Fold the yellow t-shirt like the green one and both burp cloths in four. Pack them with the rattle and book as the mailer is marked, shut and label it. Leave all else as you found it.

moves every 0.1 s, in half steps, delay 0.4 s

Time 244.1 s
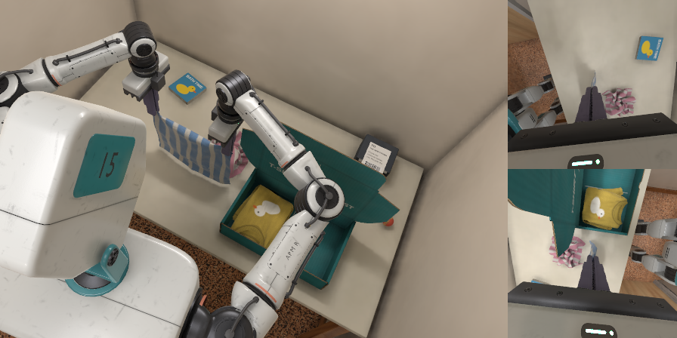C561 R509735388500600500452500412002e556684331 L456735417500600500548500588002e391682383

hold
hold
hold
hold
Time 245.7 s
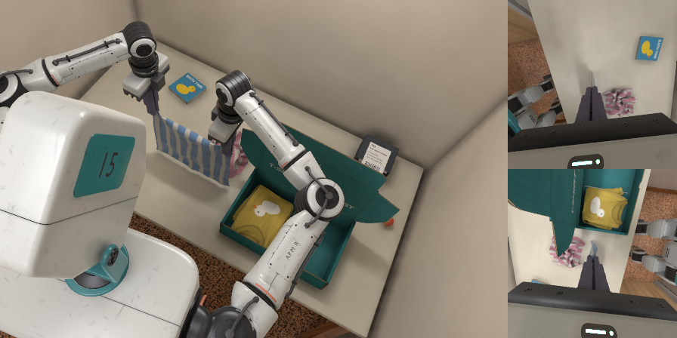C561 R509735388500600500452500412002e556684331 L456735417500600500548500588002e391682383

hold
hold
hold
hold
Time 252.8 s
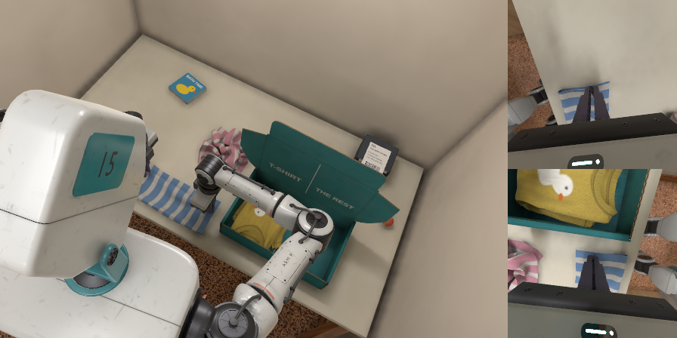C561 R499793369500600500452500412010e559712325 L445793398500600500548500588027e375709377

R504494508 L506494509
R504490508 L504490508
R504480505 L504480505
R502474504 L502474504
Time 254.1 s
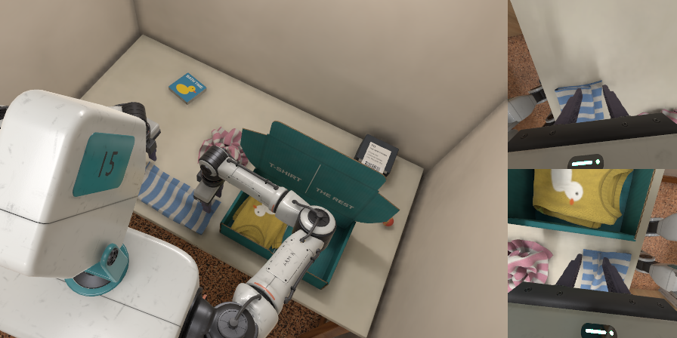C561 R501788372500600500452500412050e559709326 L447788401500600500548500588050e377707378

R490460510500466500500 L506460482500468500500
R492462511500468500500 L504462481500468500500
R494468508500474500500 L503468485500474500500
R494476505500482500500 L503478490499482502500
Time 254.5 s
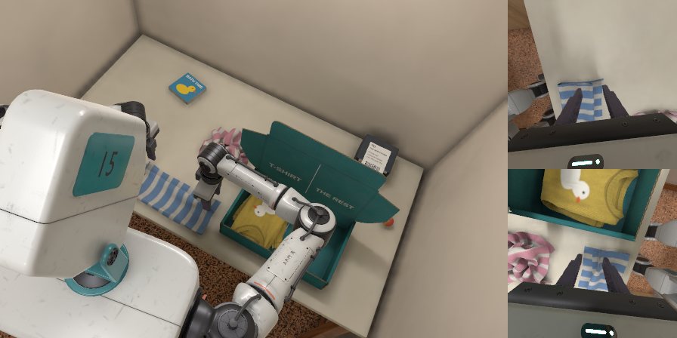C561 R500784373500600500462500408050e559706327 L448784399500600500538500592050e376706378

R498488503 L502490494499490502500
R500498503500498500500 Le503492502
R500500500
hold
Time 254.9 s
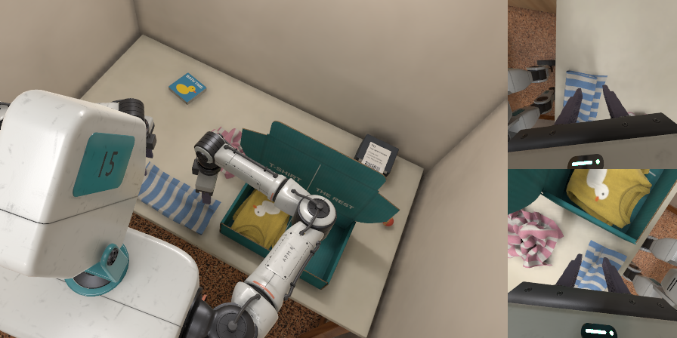C561 R498775375500600500484500401050e558701329 L449775396500600501516499599050e376703379

L498500499500502500500
R497502490500508500500 L496502492500508500500
R491506478500516500496 L492506487498516499496
R486514465500524500500 L490514480498524499500
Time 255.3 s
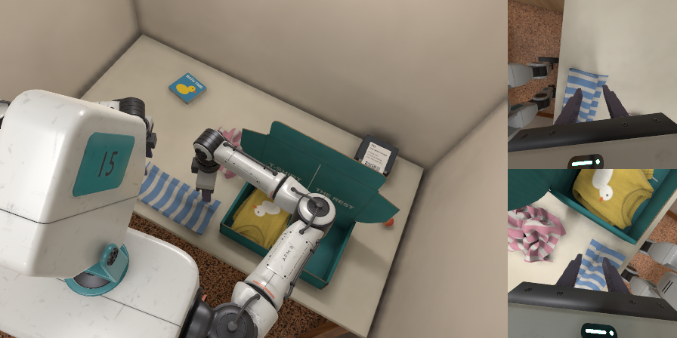C561 R498774375500600500488500401050e557701329 L449774395499600500512500599050e376702379

R484522458500530500500 L486520475500530500500
R481528459500532500500 L486526475500532500500
R481530461498532499500 L487532478500532500500
R482536464497526500500 L488536479500526500500
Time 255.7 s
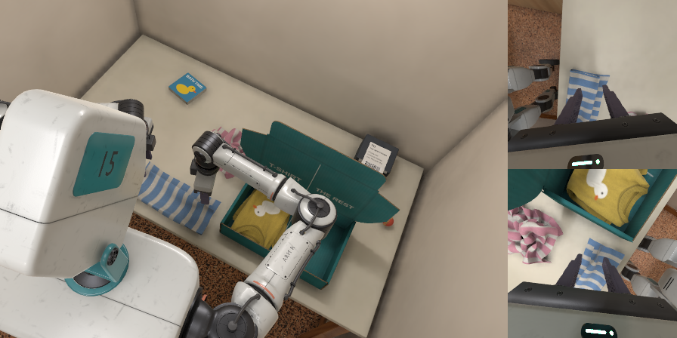C561 R496775372500600501480500402050e558702329 L448775393500600500520500598050e374702378

R484540468499518502500 L491538481500518500500
R488536476500508500500 L492536487
R492530484500502500497 L496530492500502500497
R496516492 L497518498
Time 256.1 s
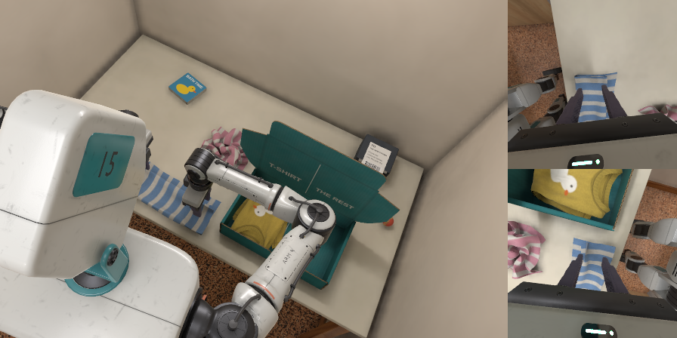C561 R492781363500600500457500410046e558708327 L445781387500600500543500590046e371705376

hold
R500500500
hold
hold
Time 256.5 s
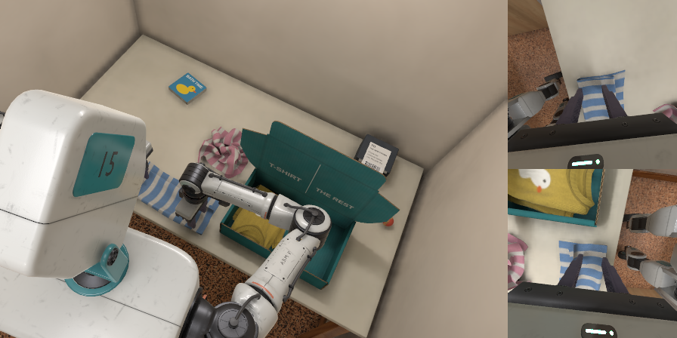C561 R490789358500600500452500412046e557711326 L443789385500600500548500588046e370708376

hold
R500518500 L501516498
R500532500 L500532500
R500530503e497506500 L500532500
R500520503 L500520500
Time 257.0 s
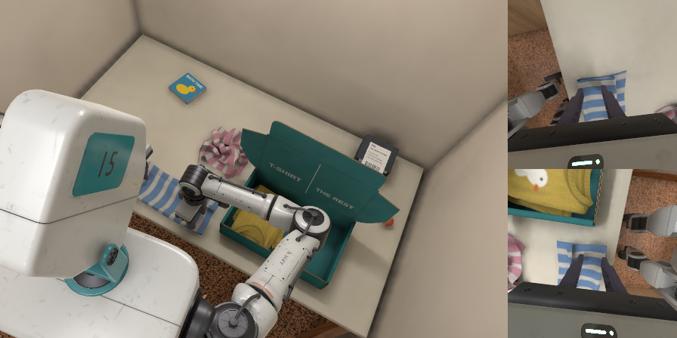C561 R490789358500600500452500412043e557711326 L443789385500600500548500588043e370708376

R500510500 L500510500
hold
L500504500
R500504500500500500493 L500504500500500500493
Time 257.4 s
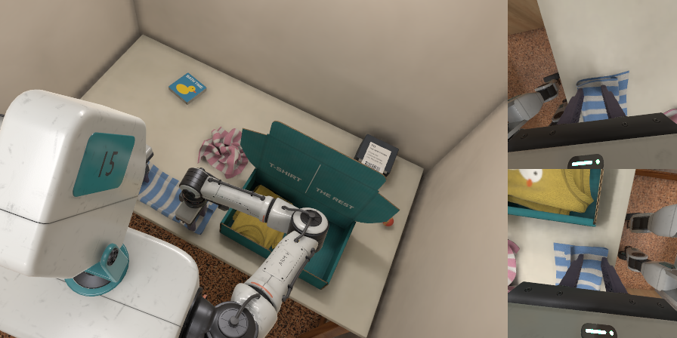C561 R490794359500600500452500412043e556713326 L443794385500600500548500588043e371710375

hold
hold
hold
L498504499500500500497
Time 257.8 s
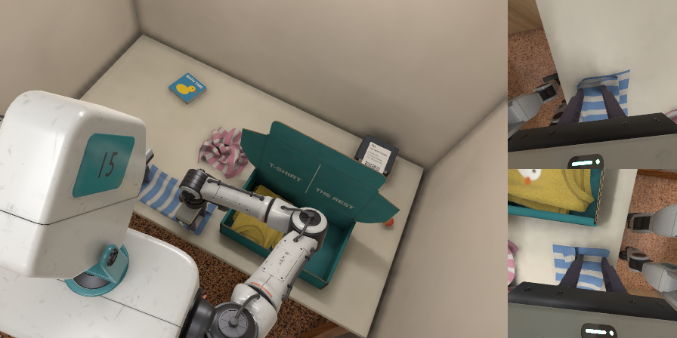C561 R490795359500600500452500412043e556713326 L444795385500600500548500588043e371711375

R501502498500500500497
hold
hold
R503504500500500500493 L498504499497500500493
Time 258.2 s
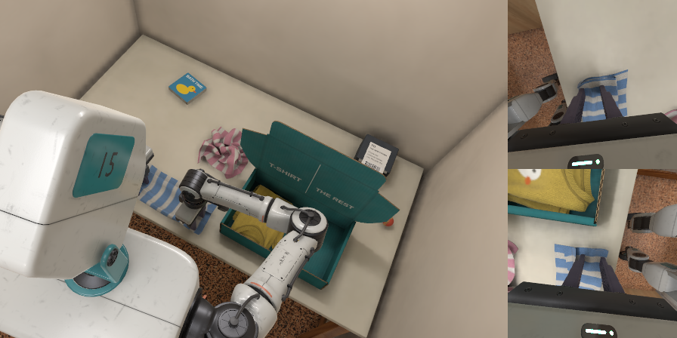C561 R490795359500600500452500412036e556713326 L444795385500600501548499588034e371711375

hold
hold
hold
R501504498498500499490 L500504500500500500490
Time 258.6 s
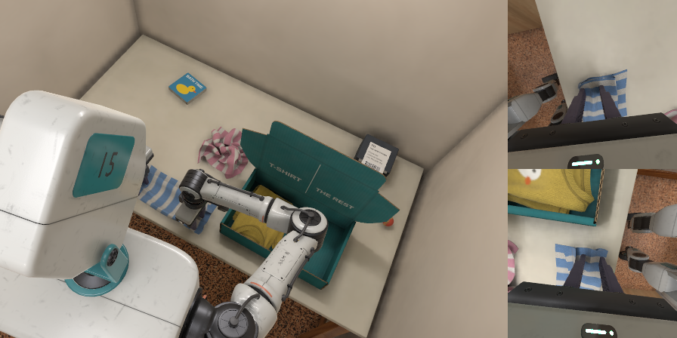C561 R490795359500600501452501412027e556713326 L444795385500600500548500588027e371711375

hold
hold
hold
R502504501500500500493 L500504500500500500492
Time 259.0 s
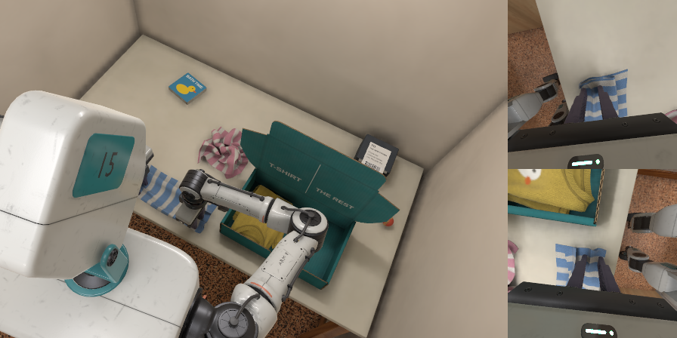C561 R490795359500600500452500412017e556713326 L443795385500600500548500588017e371711375

hold
R501504498499500502497
hold
R503506500 L500504500500500500495
hold
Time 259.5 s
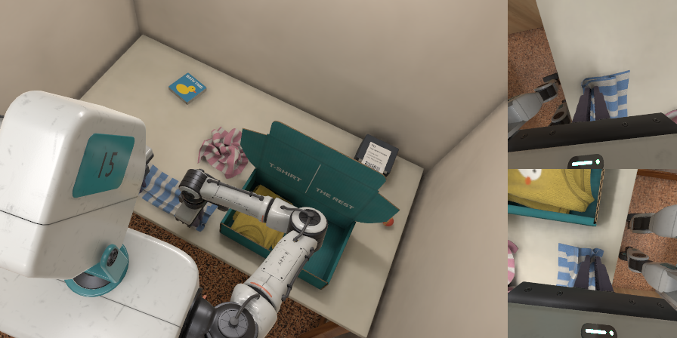C561 R490795359500600500452500412011e556713326 L443795385500600500548500588009e371711375

hold
hold
hold
hold
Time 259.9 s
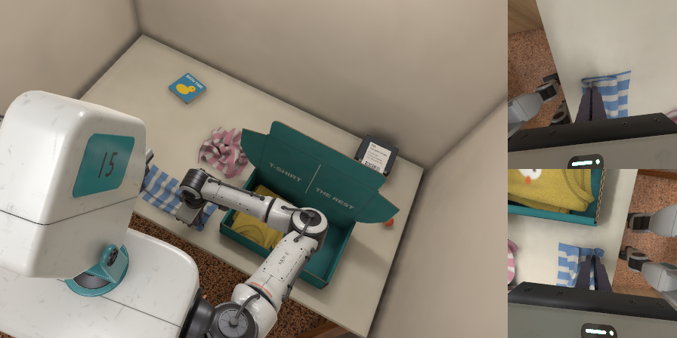C561 R490794359499600500452500412009e556713326 L443795385500600500548500588002e371711375

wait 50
L500502500500500500510
hold
hold
L502502501
L502502501500500500512
hold
hold
hold
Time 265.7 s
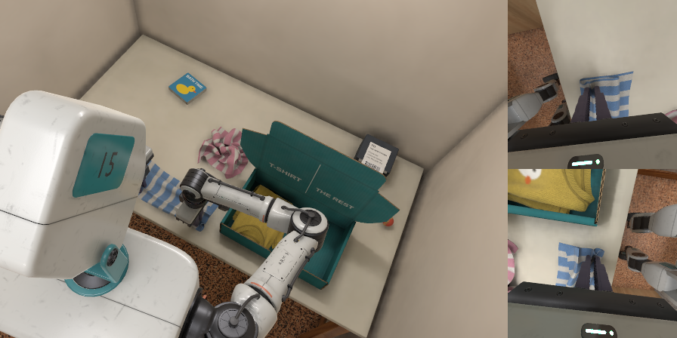C561 R490794359499600500452500412009e556713326 L443795385500600500548500588012e371711375

L500502500500500500512
hold
hold
hold
L500502500500500500510
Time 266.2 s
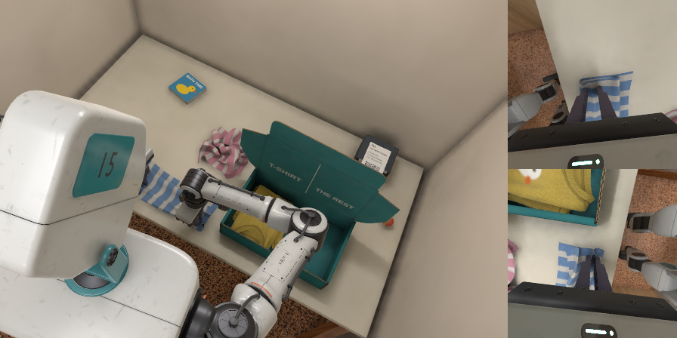C561 R490794359499600500452500412009e556713326 L444795385500600500548500588034e371711375

hold
hold
hold
hold
hold
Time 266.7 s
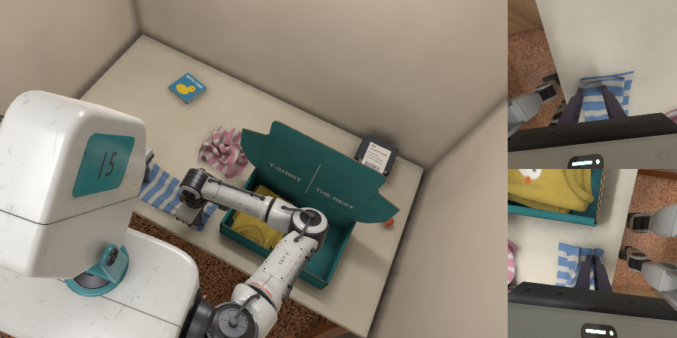C561 R490794359499600500452500412009e556713326 L444795385500600500548500588046e371711375

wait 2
L499494502
L500488503
L505492506
L506500509e506492505
L504508508
L502514504
L498512499
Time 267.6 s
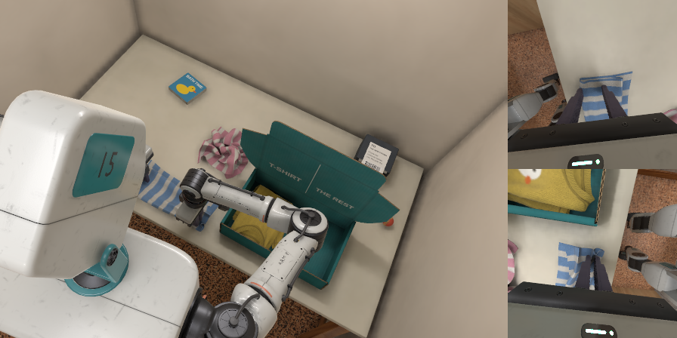C561 R490794359499600500452500412009e556713326 L444793385500600500548500588046e371710375

L498506499
L498506499498500499490
hold
hold
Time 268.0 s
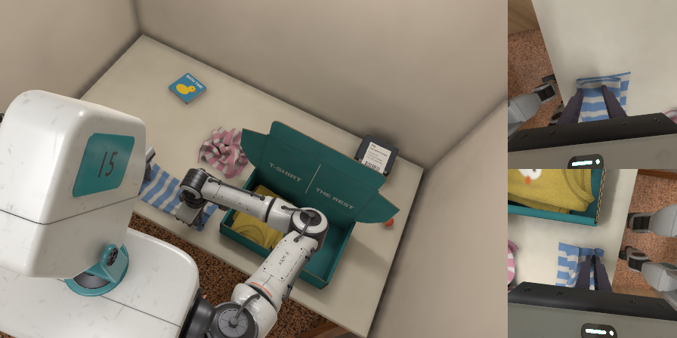C561 R490794359499600500452500412009e556713326 L444795386500600501548500588046e372710376

hold
hold
L498506499499500502497
hold
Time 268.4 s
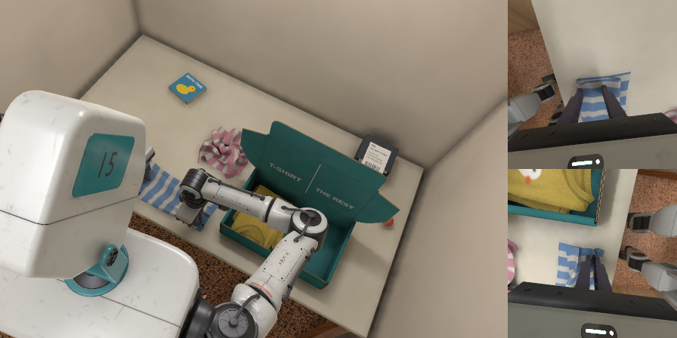C561 R490794359499600500452500412009e556713326 L444795387500600500548500588046e372710376

L498506499500500500500
L498506499500500500493
hold
L500506497500500500497
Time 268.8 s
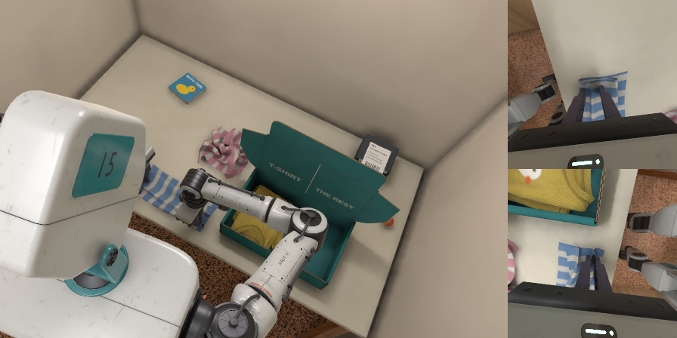C561 R490794359499600500452500412009e556713326 L444795386500600500548500588033e372710376

hold
L497506498497500500493
hold
L497506498500500500491
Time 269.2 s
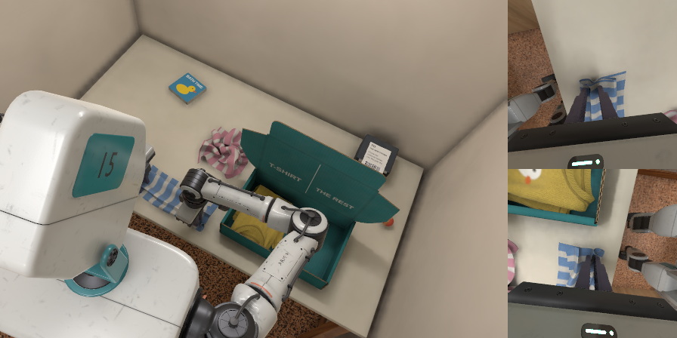C561 R490794359499600500452500412009e556713326 L444795387500600501548499588024e372710376

L496506495500500500500
L496506495499500502495
L497506498499500502495
L497506498
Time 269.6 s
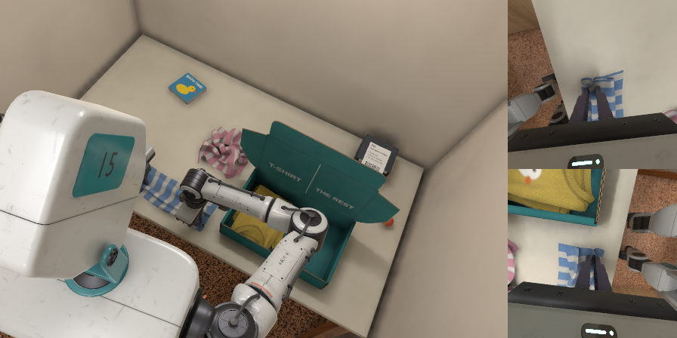C561 R490794359499600500452500412009e556713326 L444795386500600501548499588010e372710376

hold
hold
hold
hold
hold
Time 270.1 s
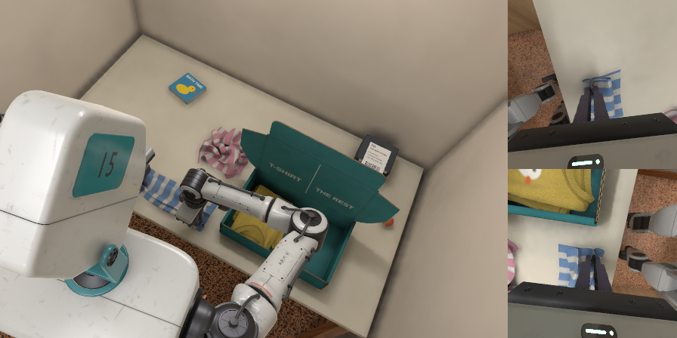C561 R490794359499600500452500412009e556713326 L444795386500600501548499588007e372710376

R503486502 L497486500
R508464506 L499464504
R511440513501502498495 L506438512
R512424521 L511424518
R516422529 L515420526
R520426534 L518424533
R524430542 L522428538
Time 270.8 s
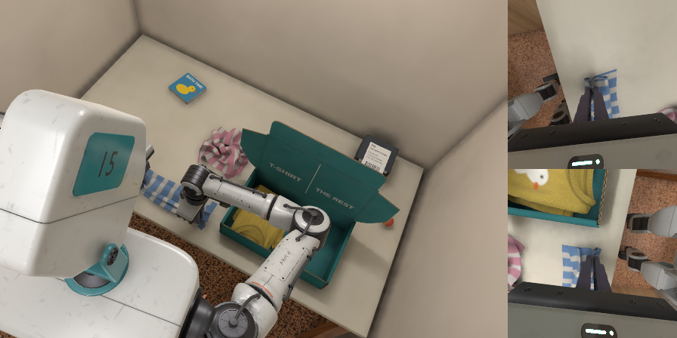C561 R491787360500600500452500412006e558710327 L445787387500600500548500588007e371707376

R526434546 L524434542
R523448539 L522448538e526470512
R517464530 L516466529
R508482516 L508484516500500500500
